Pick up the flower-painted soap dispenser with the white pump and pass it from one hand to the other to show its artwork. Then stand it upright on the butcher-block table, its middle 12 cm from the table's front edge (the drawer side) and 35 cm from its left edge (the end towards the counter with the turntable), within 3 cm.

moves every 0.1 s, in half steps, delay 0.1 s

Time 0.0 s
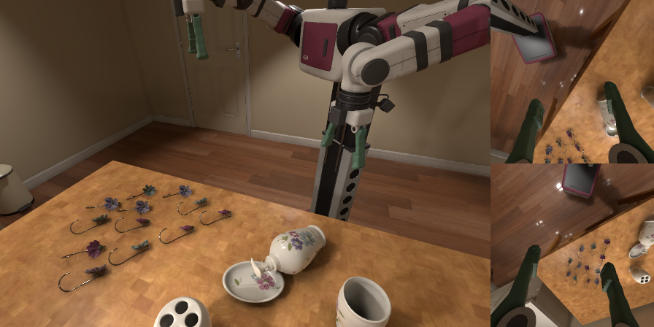C534 R467527427500600500537500407100e497492476 L558580376500600500537500407100e611502362

hold
R500506500e500506500 L500506500e500506500
R500518500e500520500 L500518500e500520500
R500532500e500534500 L500532500e500534500
R500536500e500536500 L498536500e498536500
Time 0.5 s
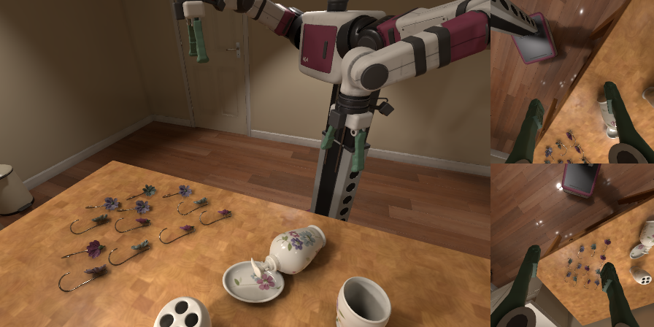C534 R467532427500600500537500407100e497496476 L558584376500600500537500407100e611506362

R500530500e502530500 L498530500e498530500
R500514502e500516500 L500516502e500516500
hold
hold
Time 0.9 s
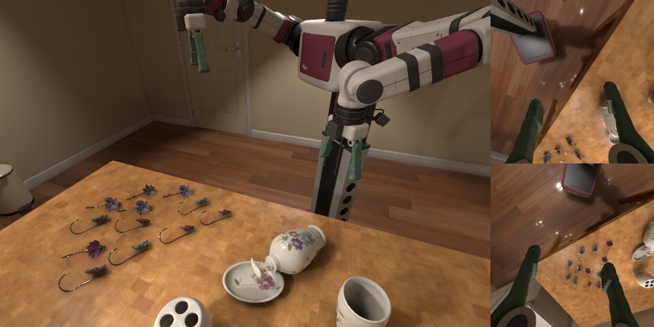C534 R467536427500600500537500407100e497500476 L558588376500600500537500407100e611510362

hold
hold
R500502498 L492500488498490502500e504510499
L486498475495478503500e506512499
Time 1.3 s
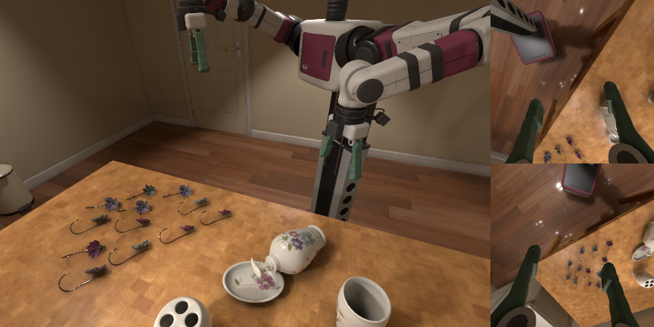C534 R467536428500600500537500407100e497500476 L557588375499600499540499408100e611511362

L482496466495466507500e502510498
L479496460494458509500e505518497
L478494455494452509500
L476494453494448509500
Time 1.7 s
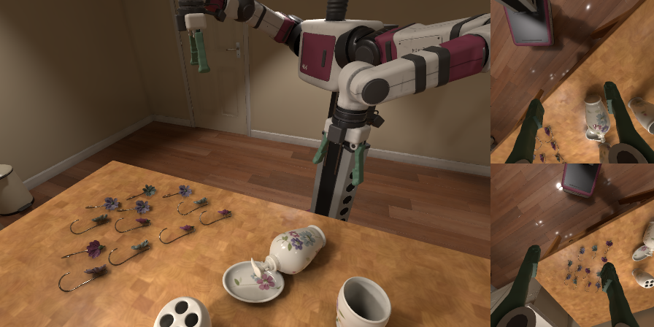C534 R467536428500600500537500407100e497500476 L553587366494600494566500425100e612515361

L476496453494448511500
L478496453496448511500
L482494456498448510500
L483494458498448510500
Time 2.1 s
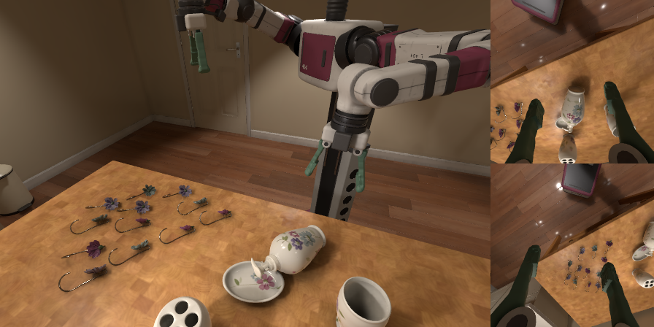C534 R467536427500600500537500407100e497500476 L548586356490599489590504457100e612522360

L483496460498448512500
L485496461500448512500
L486498463502448511500
L486498465502448509500
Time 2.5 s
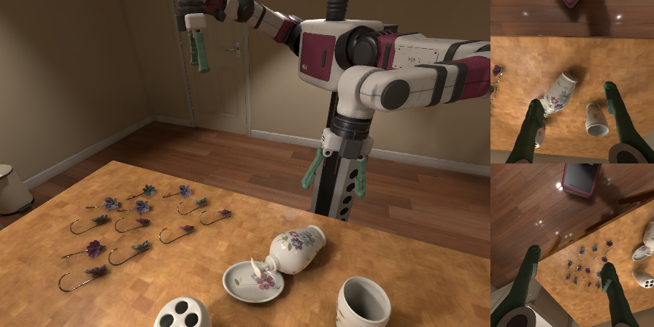C534 R467536428500600500537500407100e497500476 L544585347487598485599513497100e611527359

L488500465504448509500
L490502468504448511500
L489502472504448509500
L489502474506448509500
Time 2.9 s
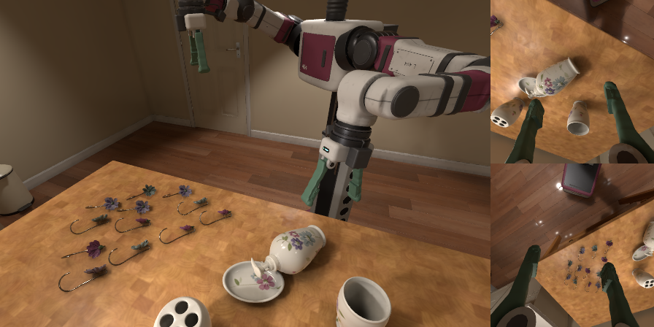C534 R467536427500600500537500407100e497500476 L542585340487598484591518537100e608534358

L491504474506448509500
L490506476507448507500
L489506480509448508500
L489508482509448508500
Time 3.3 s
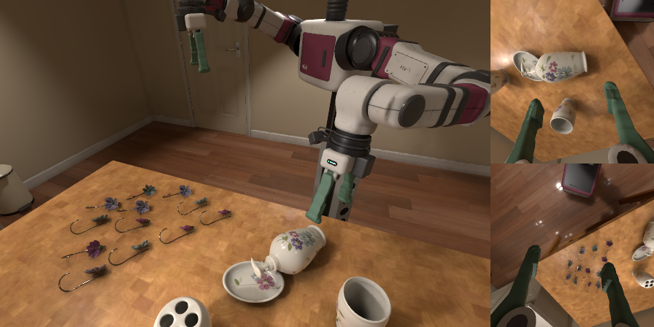C534 R467536427500600500537500407100e497500476 L539587334487598485567520571100e604539358

L491510484511448506500
L490510486511450504500
L490510490511450504500
L489512492511448504500
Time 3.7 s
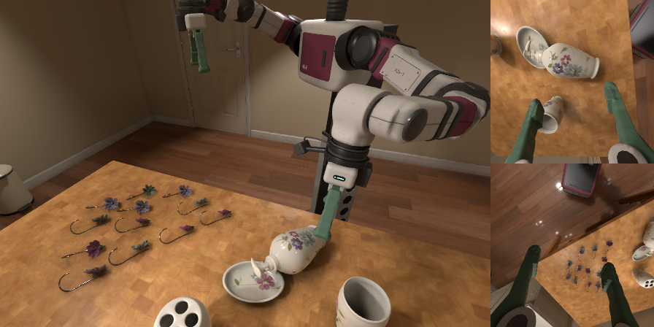C534 R467536427500600500537500407100e497500476 L537589331488599490533514593100e599544358

L487512494512448502500
L486512497512450500500
L486514499514450501500
L485516503514448501500
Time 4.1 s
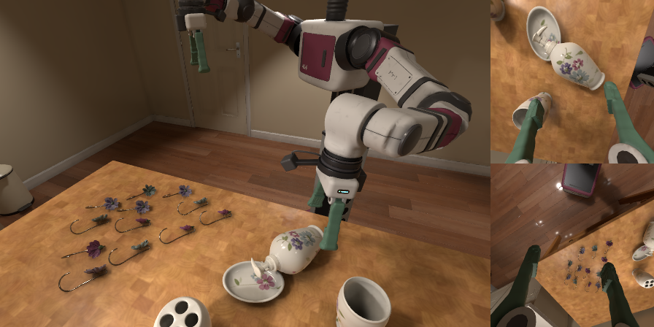C534 R467536427500600500537500407100e497500476 L534592330490599496494504600100e592548358

L485516505515448497500
L484516507515450497500
L484514511513456496500
L486512512513462494500
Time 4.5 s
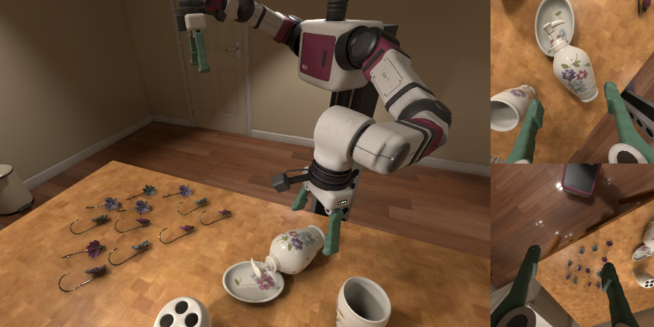C534 R467536427500600500537500407100e497500476 L531596332493600504457493590100e586551359

L490508510511470496500
L493506507507478497500
L497504504
L500500502500498500500
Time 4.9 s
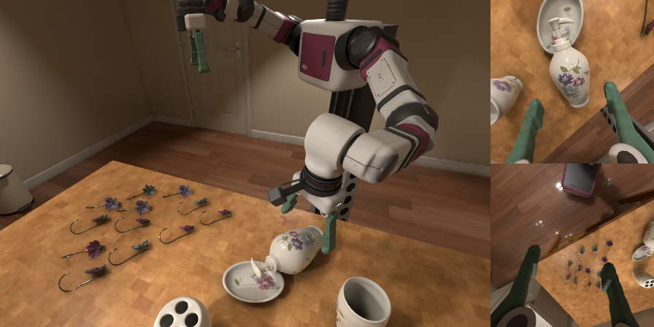C534 R467536427500600500537500407100e497500476 L529597333494599509442489581100e582552359

hold
hold
L497518504
L495538505
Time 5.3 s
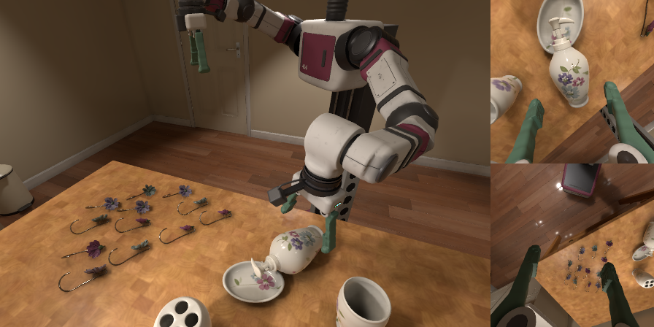C534 R467536428500600500537500407100e497500476 L529599334494599509442489581100e582553360

L495554505
L495562505
L497560506
L497550506
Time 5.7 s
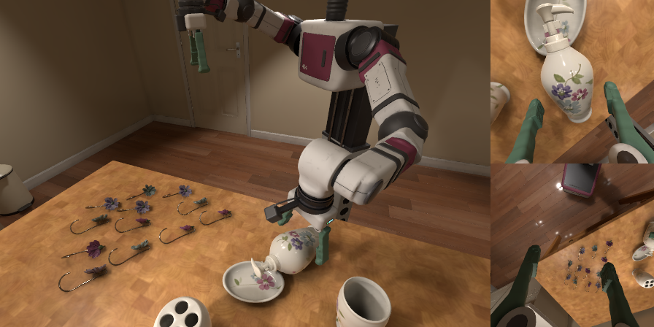C534 R467536427500600500537500407100e497500476 L528611335494599509442489581100e581559363

L499536504
L499524504500500500460
L500512502500500500460
L500502500498500500460
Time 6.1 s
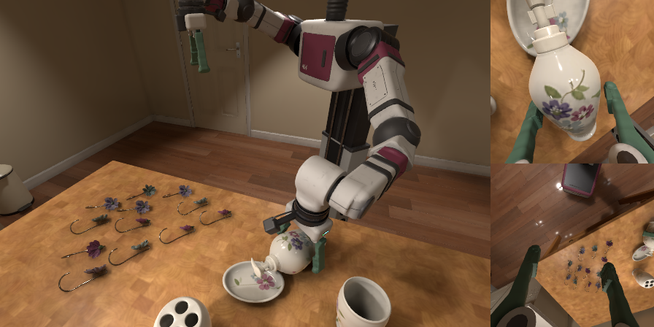C534 R467536427500600500537500407100e497500476 L527617335494599509442489581100e580562364

hold
L502498500500500500460
L502500500500500500460
L500500500500500500490
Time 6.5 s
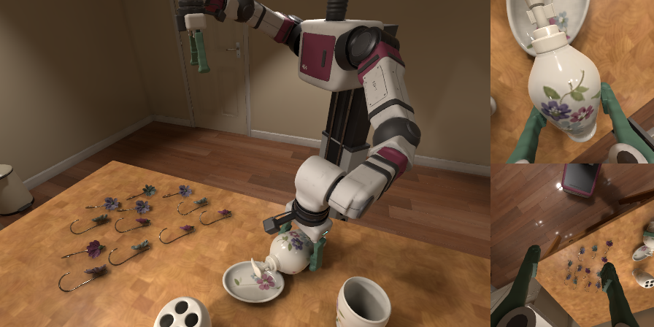C534 R467536428500600500537500407100e497500476 L527617335494599508442490581084e580562364

L500500500500500500490
L500500500500500500490
hold
L500498502
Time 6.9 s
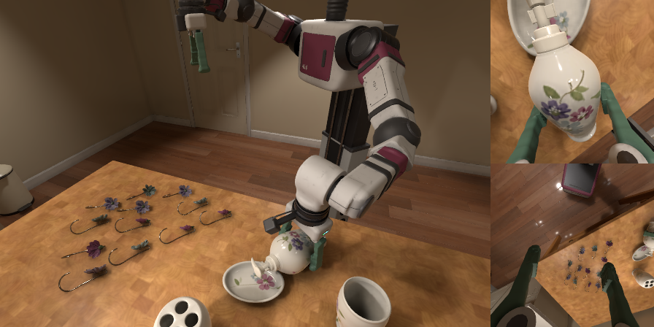C534 R467536428500600500537500407100e497500476 L528617335494600508442490581083e580562364

L501480504502500500500
L498460510502500502500
L478444520498506510500
L455442534497514518500
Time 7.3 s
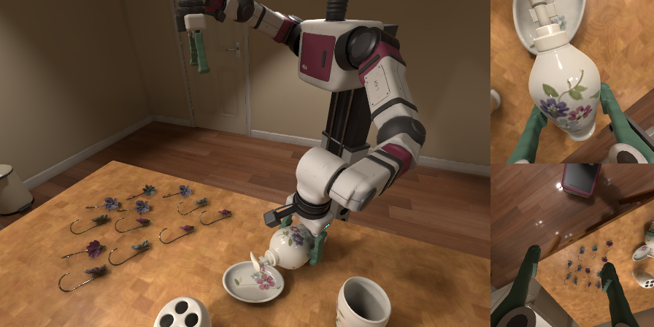C534 R467536427500600500537500407100e497500476 L526610337491599508444488582082e582560363

L431452546495520526490
L413468553496524532500
L409474555496524536500
L408474556495522538500
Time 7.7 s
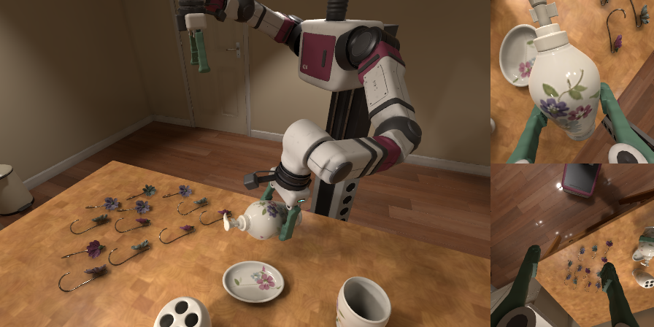C534 R467536428500600500537500407100e497500476 L508602348471595508462481591081e579563364

L410472559497522538500
L412470561497522538500
L413468563497522540500
L415468564497520540500
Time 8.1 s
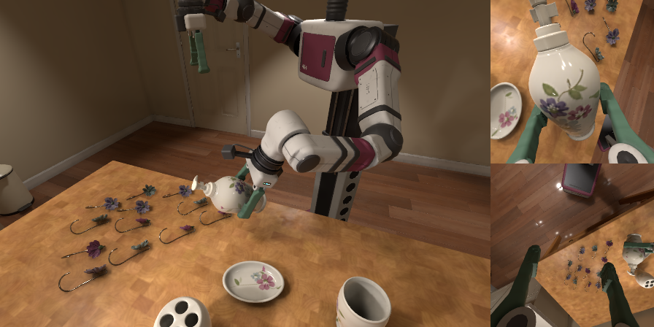C534 R467536427500600500537500407100e497500476 L488597362447584513484476596081e573568369

L415468564499518540500
L413470563498516542500
L413472563496514544500
L415474564496512546500
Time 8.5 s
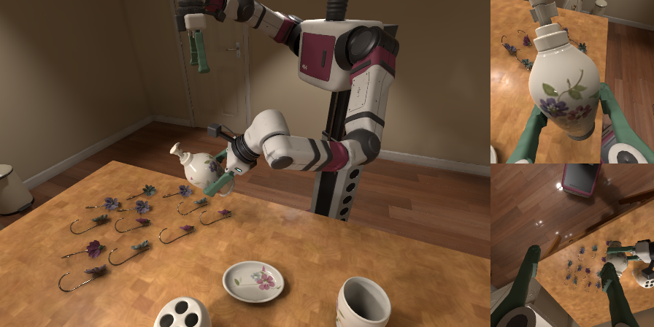C534 R467536427500600500537500407100e497500476 L469591376426564520505476597081e566575377

L415478564496508546500
R500500502500502500500 L413486563494504546500
R487510502496510501500 L415498564490498543500
R473522503493522503500 L421506567489492539500
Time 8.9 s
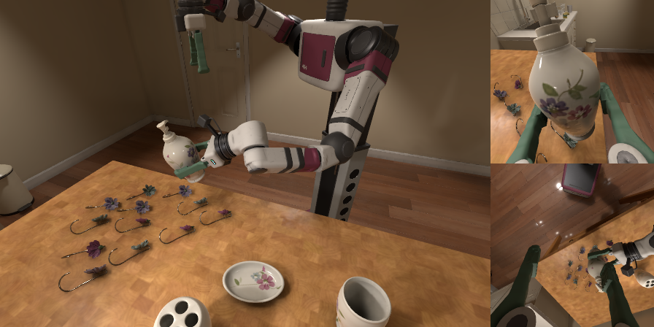C534 R466537427499600499534499406100e496501476 L450588390409537520515484597081e557583391

R458536505489532502500 L426512570488488534500
R450544507486540501500 L434516569487488528500
R445550510485548503500 L450520560486488520500
R447552515485552503500 L465524546490490512500
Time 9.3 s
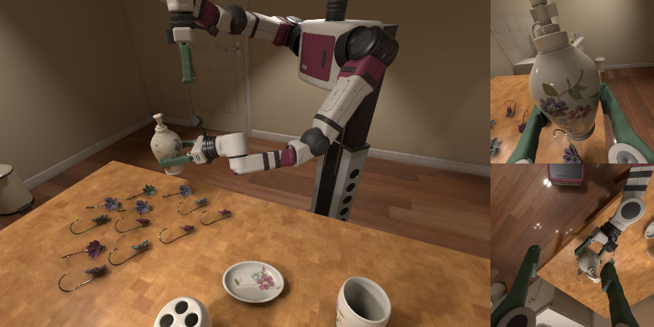C534 R455546429496599491504491401100e489513481 L435591404402518510510496599081e548587410

R450554515483552503500 L477526528493494507500
R452556516483550503500 L485530514496496501500
R456558516484550501500 L489532502498496500500
R461558515482550501500 L494532497498496498500
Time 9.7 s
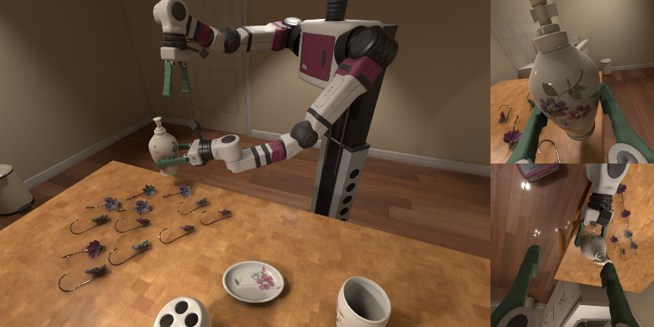C534 R444559432489598481466478409100e484528487 L431598408401515506506499600081e544585418

R468554510482544501500 L496526497
R477548506482538501500 L498522500498498498500
R487536504484530499500 L500516500
R494524501488520500500 L502512500500498498500
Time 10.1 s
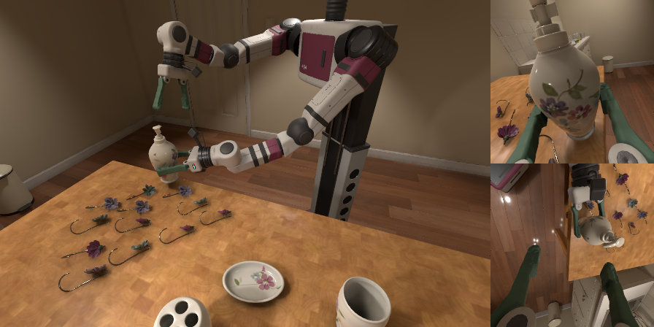C534 R438570434482594472441467427100e483541492 L430603407402517505505500600081e542584420

R498512500 L502506500500498498500
R500502500498502500500
R502498500 L502496500
hold
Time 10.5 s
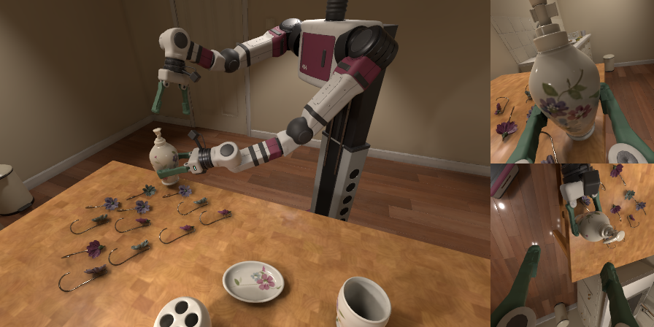C534 R437571434481594470437465430100e483543493 L431604407402518504504500600081e542584421

hold
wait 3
R504498501 L502496500
hold
hold
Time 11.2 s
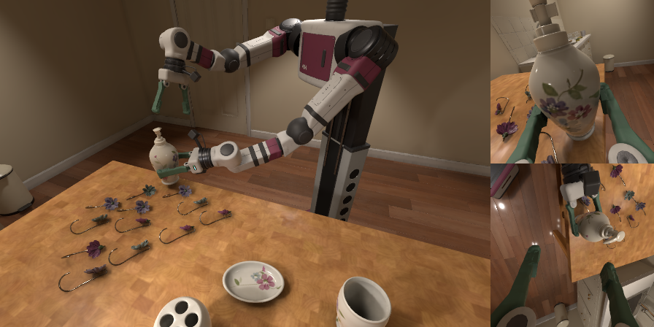C534 R437571434481594470438465430100e483543493 L431604407402518504504500600081e542584421

hold
L502504502500500502500
L502510502
L502512500502500502500
L502514500
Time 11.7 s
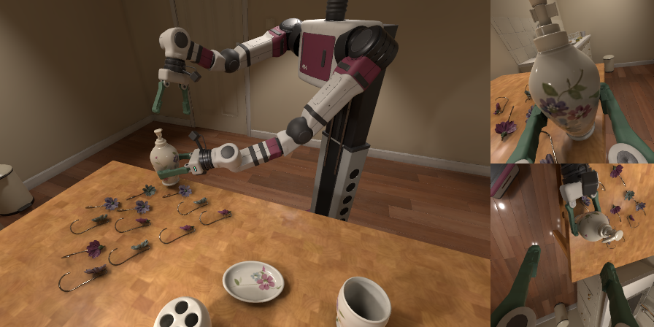C534 R437571434481594470438465430100e483543493 L431606407401517504504500600081e541584422

L502514500
L502514502500498502519
hold
L502502500
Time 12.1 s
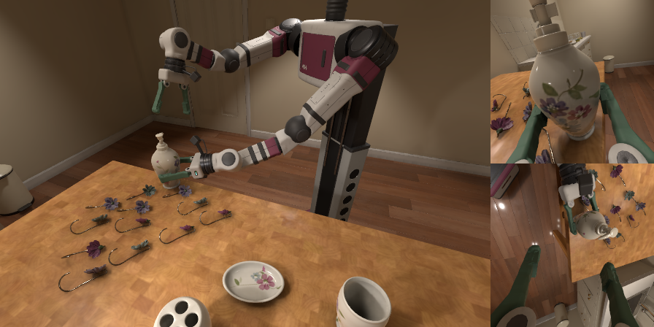C534 R437571434481594470438465430100e483543493 L431609407401515504504499600081e540583423

L502502500500500498500
hold
hold
L502500498
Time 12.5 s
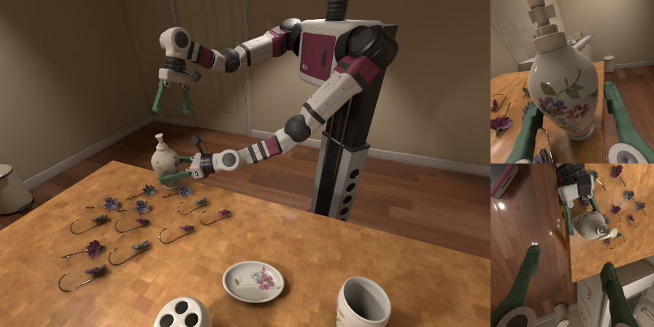C534 R438571434481594470438465430100e483543493 L431609408401516504504499600100e540583423

L508498499
R502498500500502500500 L514494501
R505488495494508499500 L518492499502502502500
R508480489484516499500 L525494498
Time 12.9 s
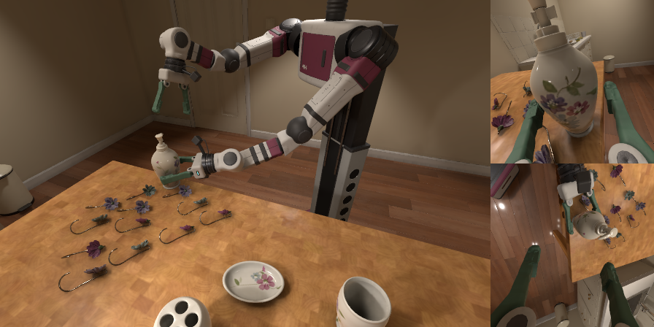C534 R438571434481594470437465431100e483543493 L433608408401516504504499600100e544586422

R507486483476526498500 L531492499
R506498477470534495500 L535492500500500500500
R507514473467536492500 L541492499
R505524472463536491500 L552488495500500502500
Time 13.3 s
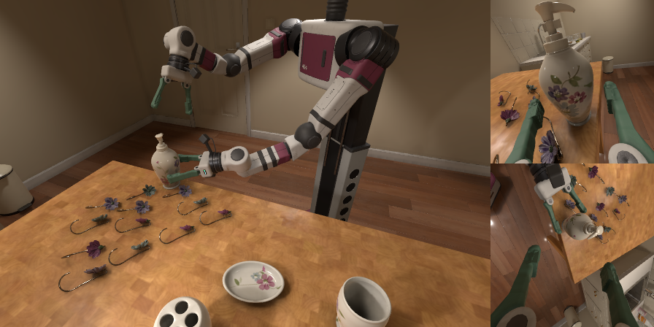C534 R439569429476587457423456454100e485552495 L440607407401515504504499600100e553591421

R507528475461538489500 L560474484497502504500
R508526477462536487500 L564456475495506507500
R510524479460534485500 L559434466492512511500
R509522483460534483500 L552418461488518512500
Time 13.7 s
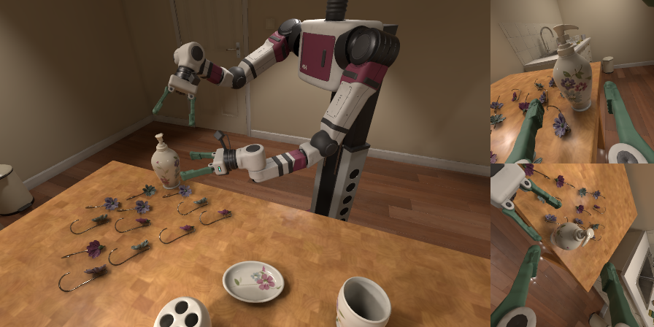C534 R441575424469575441411456491100e491565498 L453600403401512506506502600100e566596415

R509520485460534483500 L555420465481526513500
R508520487459532482500 L562430475477532512500
R508520491459530480500 L555452479479530514500
R507522495461530481500 L542476481483526517500
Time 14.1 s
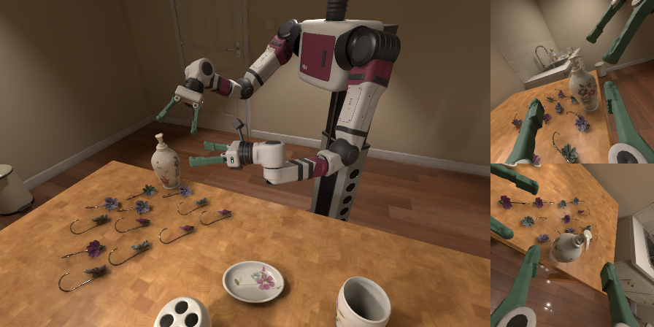C534 R443580421462559429408472527100e499576501 L466584396403506523524517595100e575594400

R502534498463528481500 L530488483487518516500
R498546500466524484500 L517490485492510513500
R496544499476518487500 L508494491497504508500
R498534502483514491500
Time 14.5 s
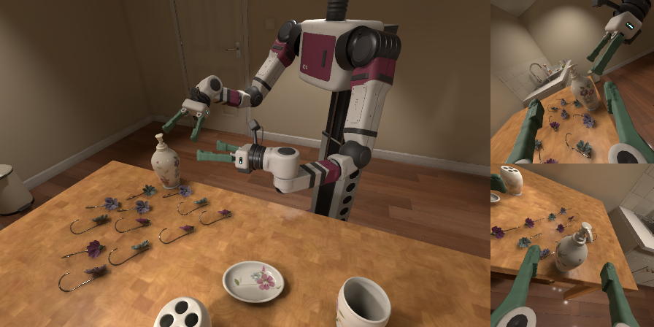C534 R443588420454545424413495549100e508584503 L472582392406500535533528590100e577593396

R498520502 L500500500500500502500
R500506500498502500500
hold
R500500500 L500498500
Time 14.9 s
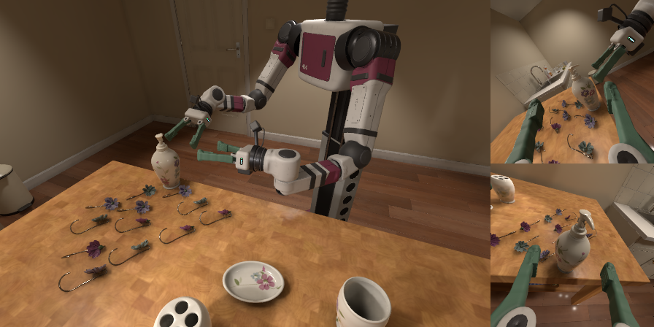C534 R443591420452542424416500554100e510586503 L472582392406499535533529590100e577593397

R498502500
R490506488
R480512474
R474518463
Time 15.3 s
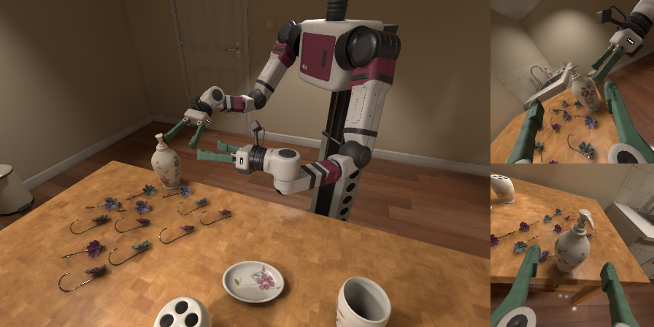C534 R441592418452542423415500553100e508583501 L472582392406499535533529590100e577593397

R471522456498498500500
R475520457
R482516464
R487510473
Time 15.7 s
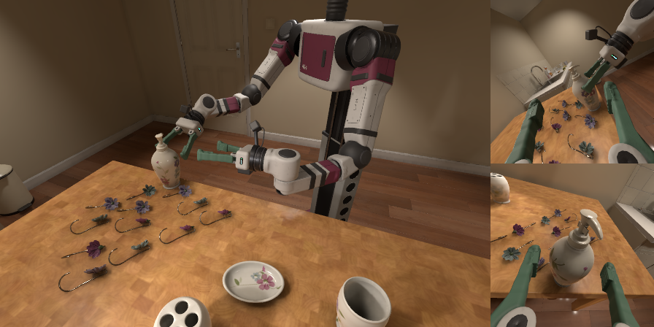C534 R435597409453542423415501552100e502575495 L472582392406499535533529590100e577593397

R489508482
R492508488
R491508492
R493508495
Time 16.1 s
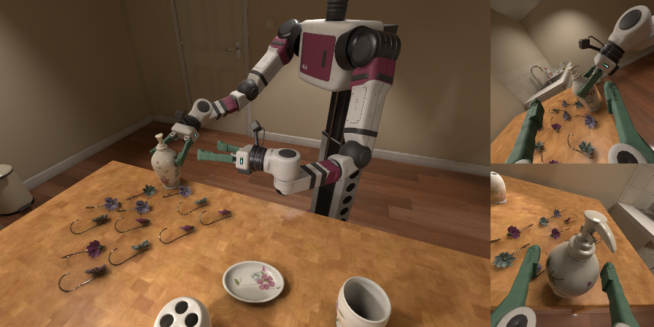C534 R433599405453542423415501552100e500571491 L472582392406499535533529590100e577593397

R494506497502502500460
R496502499502502500460
R498500500500502500460
R500500502
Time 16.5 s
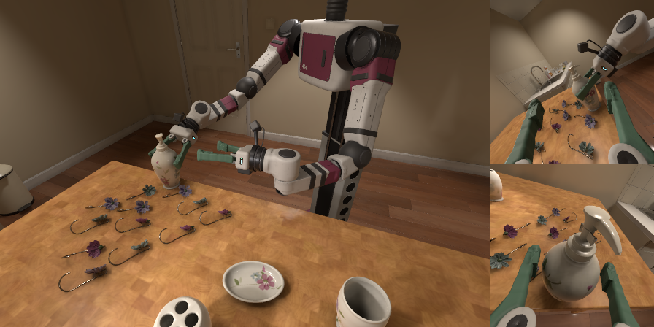C534 R432600405452542423415500553100e499569490 L472582392406499535533529590100e577593397

R502500502500500500500
R500500502500500500460
R500500500500500500460
R500500500500500500490
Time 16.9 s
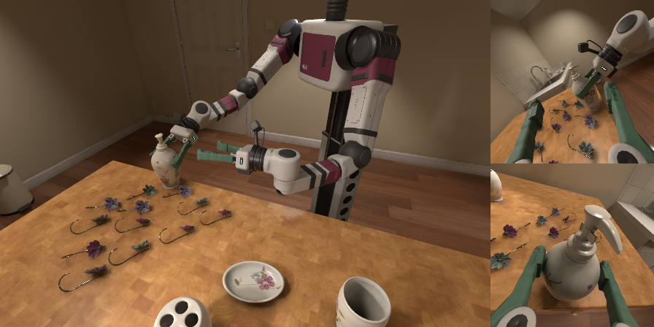C534 R432600405452542423416500554086e499569490 L472582392406499535533529590100e577593397

R500500500500500500490
R500500500500500500490
R500496500
R505480497498496500500
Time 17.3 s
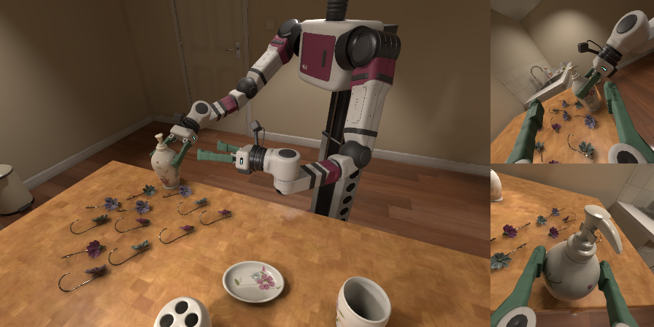C534 R432600405452542424416500554085e499570490 L472582392406499535533529590100e577593397

R511460496496494501500
R520442500499490504500
R532430504501486504500
R550434495500472510500
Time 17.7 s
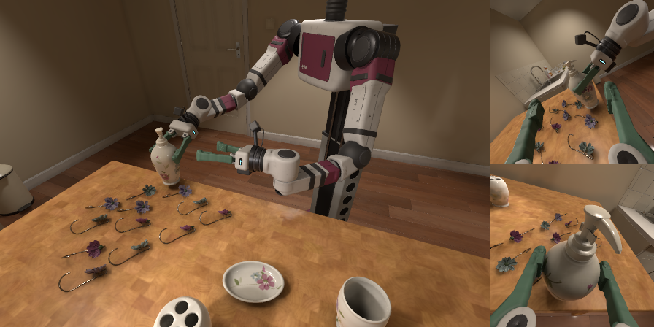C534 R435591404455542421413499549085e500572493 L471582392406499535533529590100e577593397

R566446482499458518500
R570454474494452523500
R568456474490454523500
R559458480488460522500
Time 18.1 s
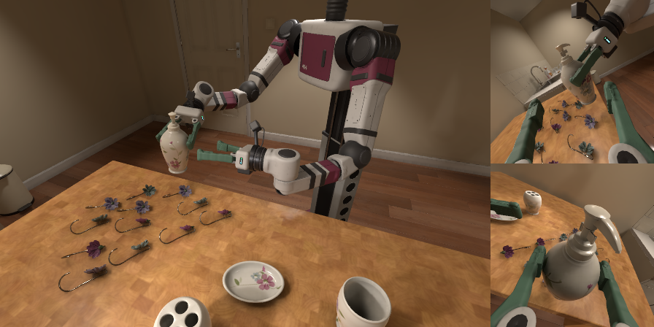C534 R448580401476535410403487521085e502574492 L472582392406499535533529590100e577593397

R549460487486466522500
R538468493487474518500
R525478496488482512500
R513488498493490507500
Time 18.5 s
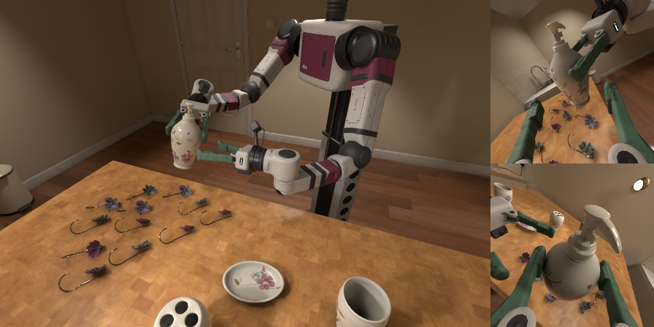C534 R458573398493525403404474500085e503574492 L472582392406499535533529590100e577593397

R504494499
hold
hold
L484498507
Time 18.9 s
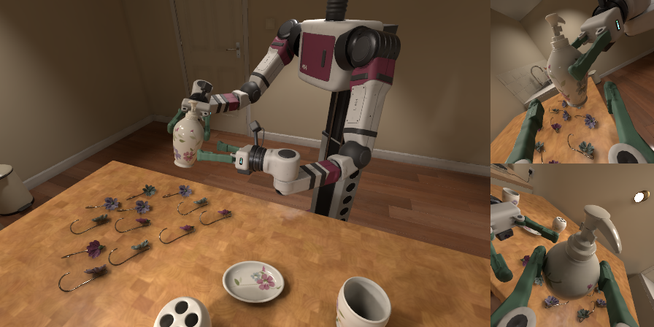C534 R459572397495523403404472498085e503574491 L472582392406499535533529590100e577593397

L465498512
L448500517
L439500521
L443498522
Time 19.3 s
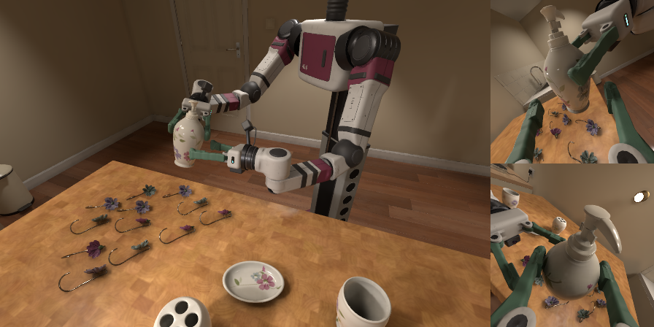C534 R459572397495523403404472498085e503574491 L463582395406498535533529590100e567592399

L454498518
L469498515
L482498511
L491498504
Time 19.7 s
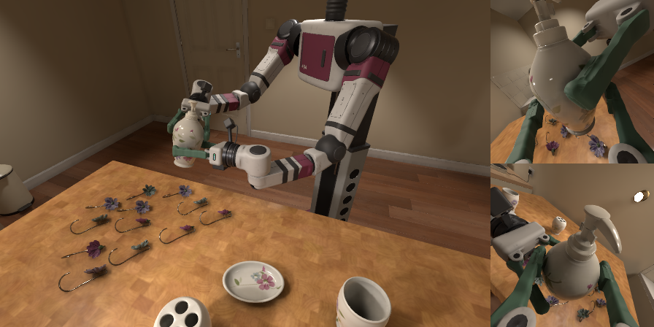C534 R458572397495523403404472498085e503574491 L453582399406498535533529590100e559590402

hold
hold
L502498500498500500460
L502498500498500500460
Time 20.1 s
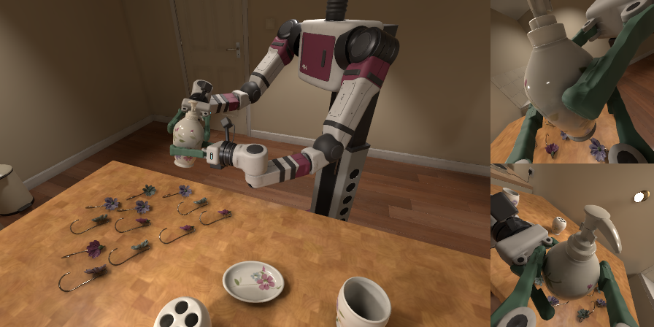C534 R459572397495523403404472498085e503574491 L452582399406499535533529590100e559590402

L502498500500500500460
hold
L502500502500500500460
L502500502500500500460
